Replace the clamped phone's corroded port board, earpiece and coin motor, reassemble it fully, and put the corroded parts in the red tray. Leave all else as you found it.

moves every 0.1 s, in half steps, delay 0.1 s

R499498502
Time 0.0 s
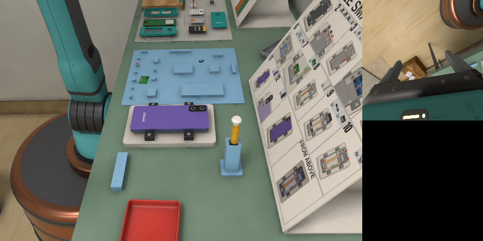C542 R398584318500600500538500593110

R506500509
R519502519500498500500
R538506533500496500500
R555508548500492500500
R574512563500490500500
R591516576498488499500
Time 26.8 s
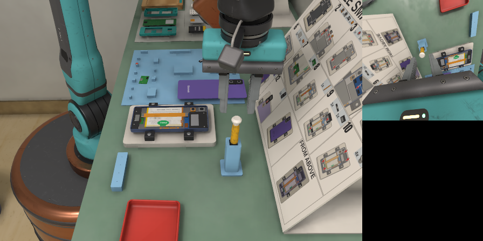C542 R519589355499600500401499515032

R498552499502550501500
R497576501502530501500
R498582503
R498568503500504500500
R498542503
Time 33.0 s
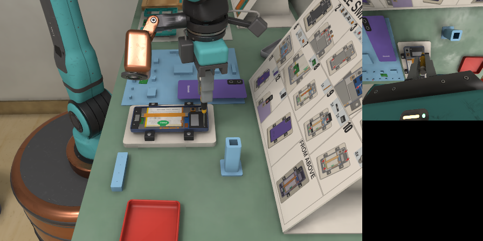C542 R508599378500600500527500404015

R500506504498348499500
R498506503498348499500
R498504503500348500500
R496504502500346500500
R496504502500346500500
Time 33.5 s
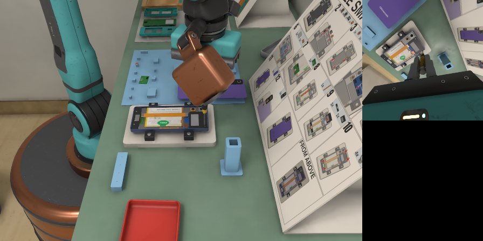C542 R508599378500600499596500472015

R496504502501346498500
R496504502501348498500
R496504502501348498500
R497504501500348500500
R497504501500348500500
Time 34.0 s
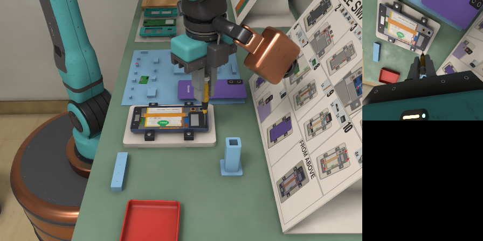C542 R508599378500600499574500567015

R496504500502348501500
R497504498502348501500
R498504499502348501500
R498504499502348501500
R498504499500348500500
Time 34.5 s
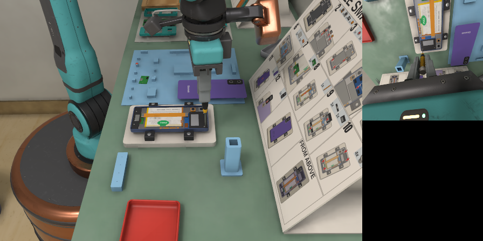C542 R507599378501600499482501598015

R498504499500348500500
R498504499499348502500
R500504500499348502500
R500504500499348502500
R500504500499348502500
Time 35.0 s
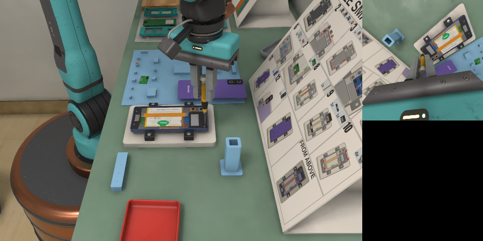C542 R507599377501600500407501537015

R500504500499348502500
R500504500499368502500
R500504500499412502500
R499504502499454502500
hold
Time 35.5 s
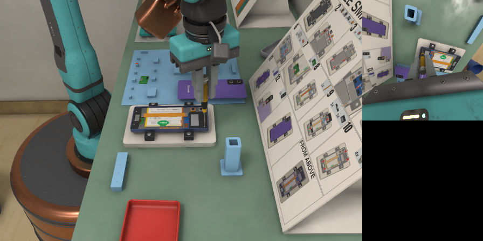C542 R508599377501600501411501454015

hold
hold
hold
R499494502
R497488501499508502500
R497484501499546502500
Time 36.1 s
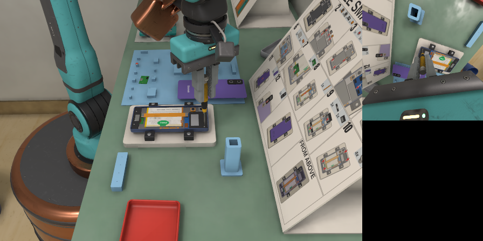C542 R508599377501600500413501450015

R494484501500592500500
R496488502500628500500
R495494504501646498500
R495494504501652498500
R495496504501654498500
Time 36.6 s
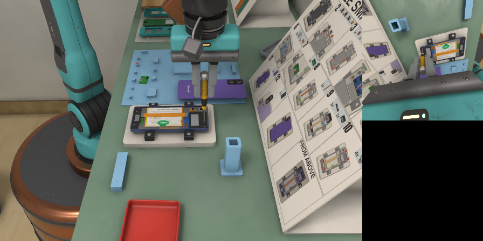C542 R507597377500600500401500514015

R495494504501656498500
R497496505500656500500
R499496506500656500500
R499496506500654500500
R500496504500654500500
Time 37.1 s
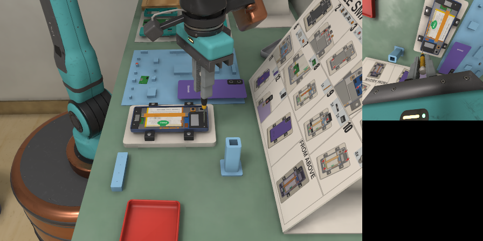C542 R507597378500600500462500592015

R500496504498654499500
R501496503498656499500
R502498504498656499500
R502498504500656500500
R502498504500654500500
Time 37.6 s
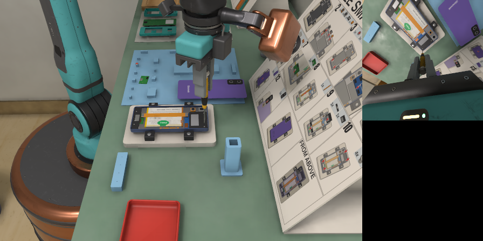C542 R507596378501600500560499580015

R503498502500654500500
R502496501500654500500
R503498499500656500500
R503498499500656500500
R501498498502656501500
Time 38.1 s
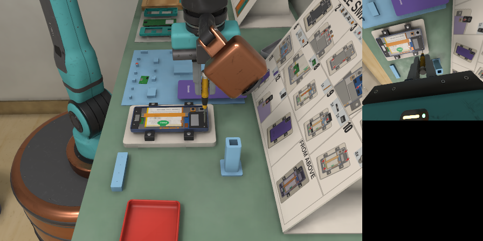C542 R508596378501600500599499490015

R501498498502654501500
R501498498502654501500
R499500497502654501500
R498500499502656501500
R497500498502656501500
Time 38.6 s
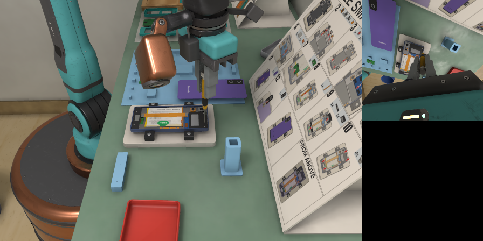C542 R508597378501600500542500409015

R497500498502656501500
R497500498502648501500
R498498499502610501500
hold
hold
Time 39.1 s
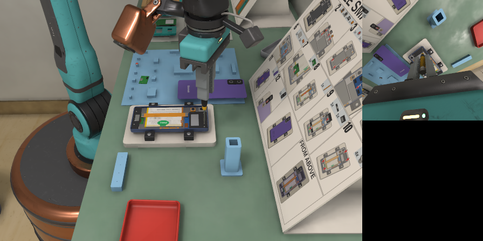C542 R508597377500600500452500412015

hold
hold
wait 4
R499504502
R499508502
R497512501
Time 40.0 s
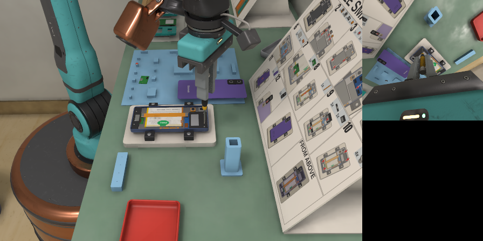C542 R508597377500600500446500416015

R496512502
hold
R499504502
hold
hold
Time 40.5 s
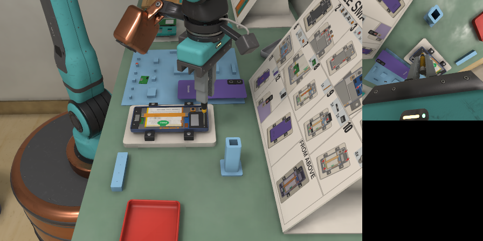C542 R508599377501600500446500416015

R501504503500456500500
R502506504498410499500
R502506504498372499500
R502506504498356499500
R501506506498350499500
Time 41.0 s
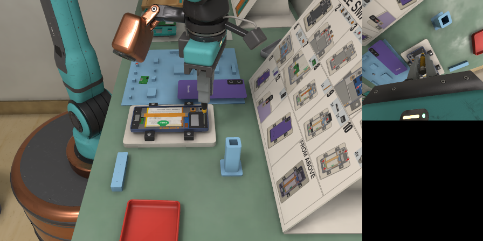C542 R508599377500600500478500403015

R500506504498348499500
R500506504498346499500
R499506506498346499500
R497506505498346499500
R497506505498346499500
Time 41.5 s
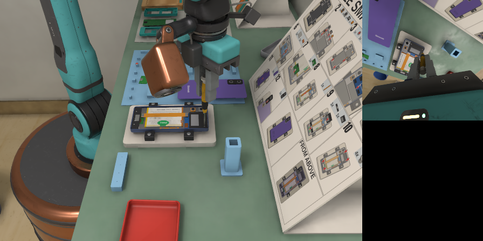C542 R508599378500600500570500429015

R497506505500348500500
R496506502500348500500
R496506502500348500500
R494506501501346498500
R494506501501346498500
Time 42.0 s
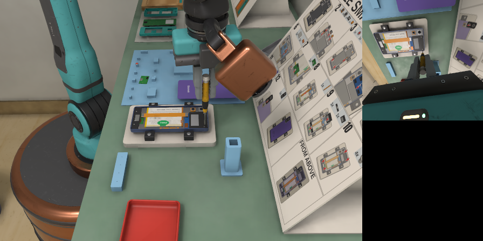C542 R508599378500600500598500521015

R496506500500346500500
R496506500500346500500
R496506500500348500500
R497506498500348500500
R497506498502348501500
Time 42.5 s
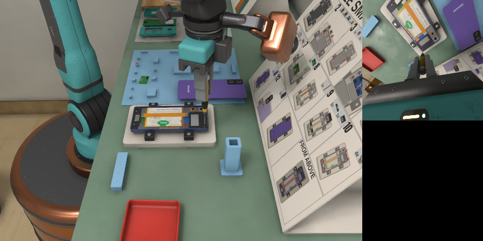C542 R507599378500600499533501594015

R498506496502346501500
R498506496502346501500
R499506497500346500500
R499504497499348502500
R501504498499348502500
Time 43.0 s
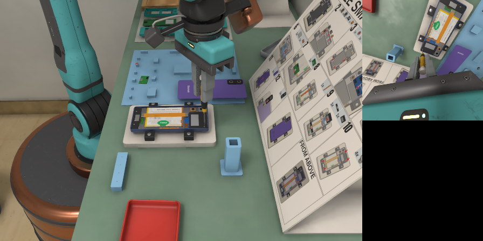C542 R507599377501600500438501578015

R502504497499346502500
R504504498499346502500
R503504499499346502500
R503504499499368502500
R502504501499410502500
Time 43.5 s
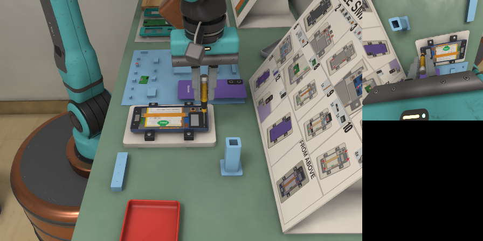C542 R508599377501600500401501489015

hold
hold
hold
hold
hold
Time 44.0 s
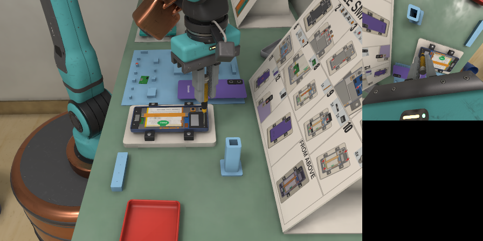C542 R508599377500600500412500452015

R499498502
R499490502500506500500
R499490502500544500500
R497490501500588500500
R496492502500624500500
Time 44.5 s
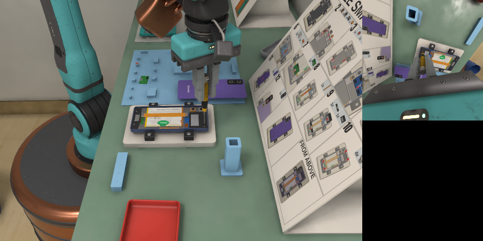C542 R508598377500600500408500460015

R496496502501642498500
R496496502499648497500
R495498504499650497500
R495498504500652500500
R495498504501652498500
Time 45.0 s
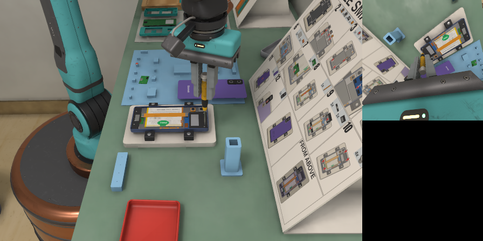C542 R507598377500600500414500551015

R498498503501652498500
R498498503498652499500
R499496506500652500500
R499498506500652500500
R499496506500652500500
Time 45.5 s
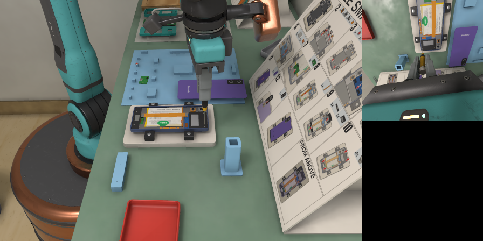C542 R507598378500600500498500600015

R500498504498652499500
R502498504498650499500
R502498504498650499500
R502498504500652500500
R501498503500652500500
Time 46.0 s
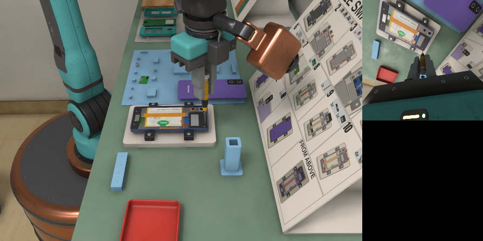C542 R508598378501600500583499555015

R502498501500652500500
R502498501500652500500
R503496499502652501500
R503496499502652501500
R501498498502652501500
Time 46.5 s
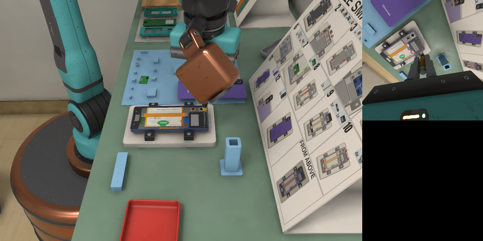C542 R508598378501600500591499458015

R501498498502652501500
R500498500502652501500
R498498499502650501500
R498498499502650501500
R498498499500650500500
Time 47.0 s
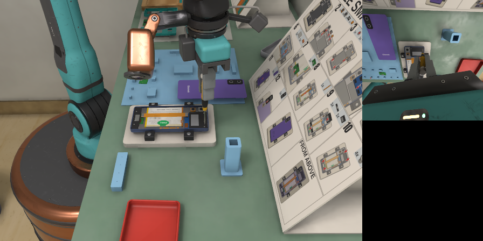C542 R508598378501600500513500401015

R498498499500632500500
R498500499500590500500
R497504501
R497508501
R497508501
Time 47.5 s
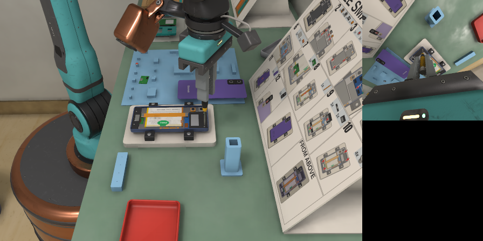C542 R508598377500600500447500415015

hold
hold
hold
R501504503500454500500
R501504503500410500500
R501504503500370500500
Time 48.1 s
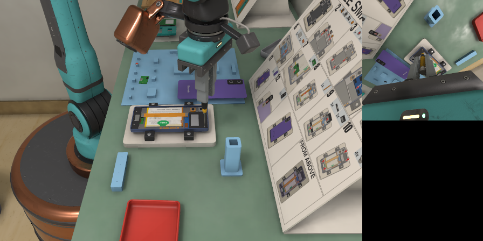C542 R508599377501600500449500414015

R500504504500354500500
R500504504498350499500
R499504506498348499500
R499504506498346499500
R497504505498346499500
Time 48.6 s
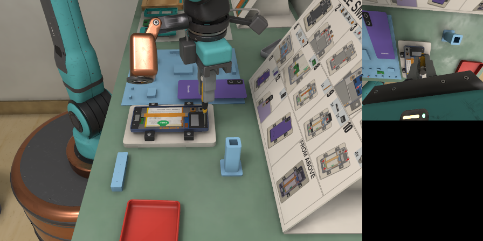C542 R509599378500600501536501407015

R497504505498346499500
R495504504498346499500
R495504504498346499500
R496504502498346499500
R494504501498346499500
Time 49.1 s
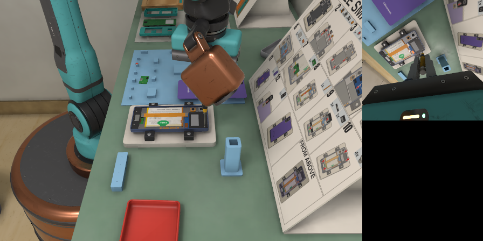C542 R508599378500600500598500481015

R494504501498346499500
R496504500501346498500
R496504500500346500500
R496504500500346500500
R497504498500346500500
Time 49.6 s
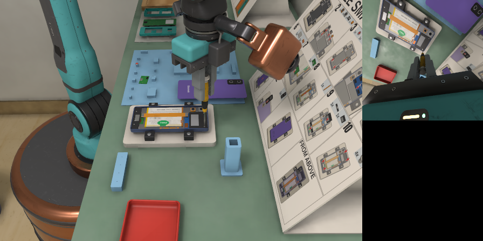C542 R507599378500600500568500574015

R497504498500346500500
R498504496500346500500
R498504496500346500500
R499504497500346500500
R499504497500346500500
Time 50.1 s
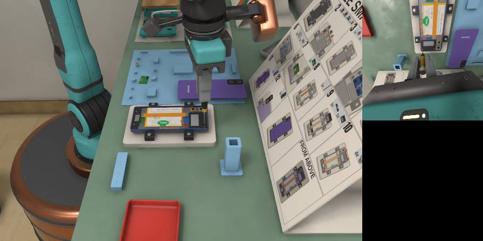C542 R507599378500600500473501596015

R501504498499346502500
R501504498499348502500
R501504498499348502500
R503504499499346502500
R503504499499346502500
